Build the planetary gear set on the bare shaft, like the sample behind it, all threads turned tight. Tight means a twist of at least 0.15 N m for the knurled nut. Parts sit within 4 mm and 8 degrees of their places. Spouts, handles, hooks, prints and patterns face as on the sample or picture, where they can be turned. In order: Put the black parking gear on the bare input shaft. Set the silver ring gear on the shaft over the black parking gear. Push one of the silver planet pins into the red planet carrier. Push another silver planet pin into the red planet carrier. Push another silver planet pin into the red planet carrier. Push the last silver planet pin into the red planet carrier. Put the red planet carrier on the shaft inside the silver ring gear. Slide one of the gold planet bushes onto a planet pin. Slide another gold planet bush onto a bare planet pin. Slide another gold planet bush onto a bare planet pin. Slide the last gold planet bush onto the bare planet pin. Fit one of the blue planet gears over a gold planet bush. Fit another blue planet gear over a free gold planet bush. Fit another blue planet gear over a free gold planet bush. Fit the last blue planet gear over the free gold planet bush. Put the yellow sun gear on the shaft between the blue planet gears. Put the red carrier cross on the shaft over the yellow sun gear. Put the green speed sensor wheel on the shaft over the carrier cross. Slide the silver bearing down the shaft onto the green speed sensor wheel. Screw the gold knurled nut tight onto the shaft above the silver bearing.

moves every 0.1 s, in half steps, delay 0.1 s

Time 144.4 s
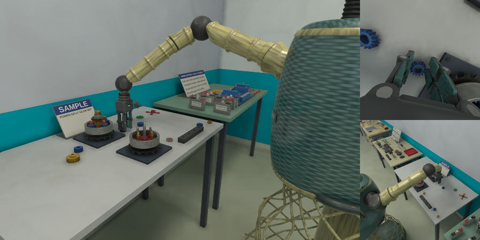C519 R430613542499600499459499409036e528485556

hold
hold
R502500499
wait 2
R500490500
R502476499
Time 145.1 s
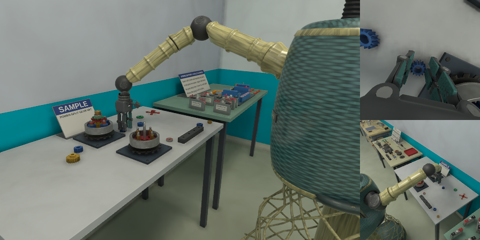C519 R430613542499600499459499409036e528485556

R502456496
R506438491
R513428483
R521426473502498499500
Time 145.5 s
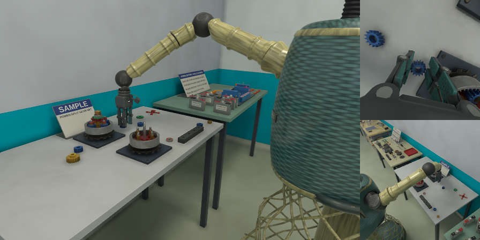C519 R431605541499600499459499409036e530479556

R531426462
R538428451500498500500e535444500
R548432440
R555436433499498498500
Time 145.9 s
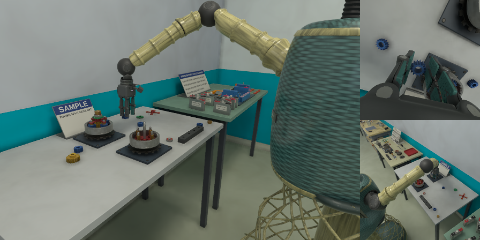C519 R437589533499600500460500408036e537467556

R559444428499496498500
R560450423
R564456421499498498500
R564464418499496498500
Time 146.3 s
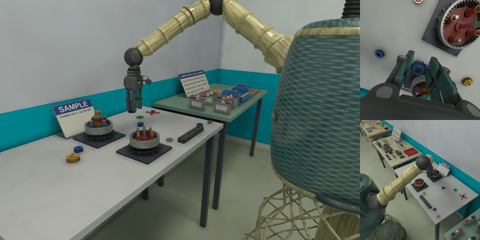C519 R450577518499600500462499407036e546453553

R566474417
R565480415499498498500e520462476
R566488417499496498500e513468475
R565498420e507470470
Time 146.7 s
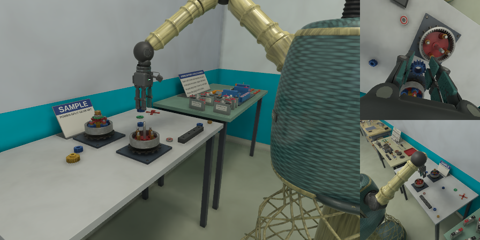C519 R464571501499600500464499407036e551443548

R556510428500498500500e497476469
R548520440500498500500e491484470
R538528451499498498500
R530534461499498498500
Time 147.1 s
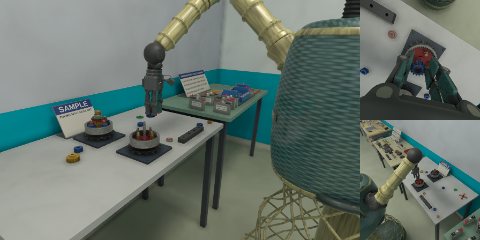C519 R477572486499600500466500406036e552437541

R523538472
R516542481
R508536490
R504526495
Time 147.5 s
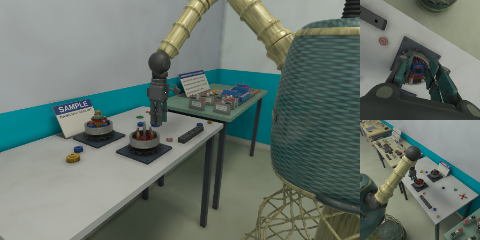C519 R482581479500600500467500406036e546437535

R502512499
R500502500
hold
hold
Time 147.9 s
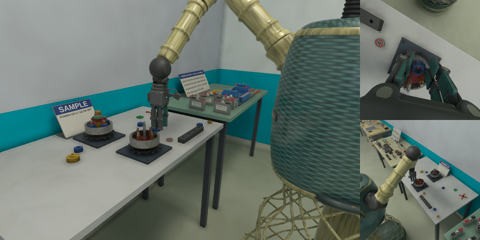C519 R483584479500600500467500406036e544439534

hold
R498500501
R494500501498500501500
R490502504
R490502504
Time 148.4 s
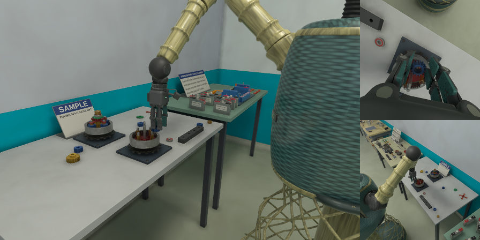C519 R482584479500600499467499406036e544439534

R490502504
R490502504
R490502504499500503500
R490502504
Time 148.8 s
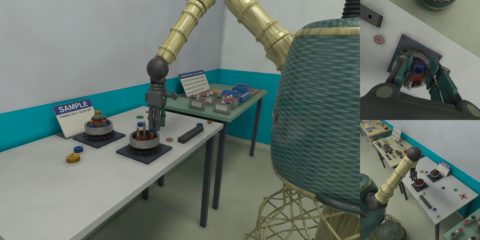C519 R480585480500600499467499406036e543440535

R493504504
R494506501
R496508500
R500510500
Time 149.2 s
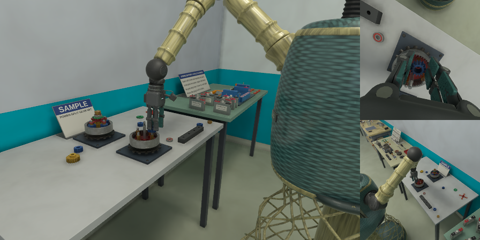C519 R478587481499600499467498406036e542441535

R502510499
R502510499
R500510500
R499510498
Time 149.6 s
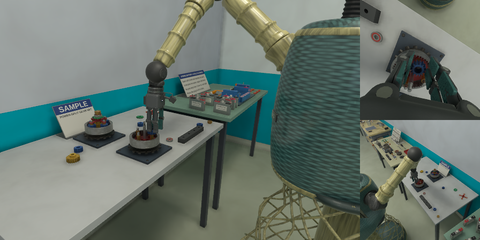C519 R478589481498600499467498406036e541442535

R501510497
R502510499
R500510500
R499508498
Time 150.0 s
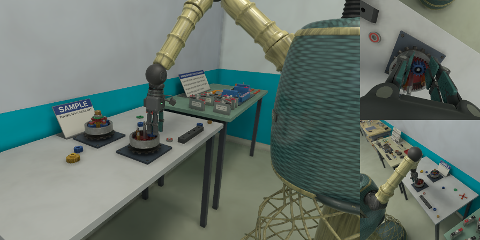C519 R478592481499600499467498406036e539443534

R499510498
R502510499
R502510499
R500510500
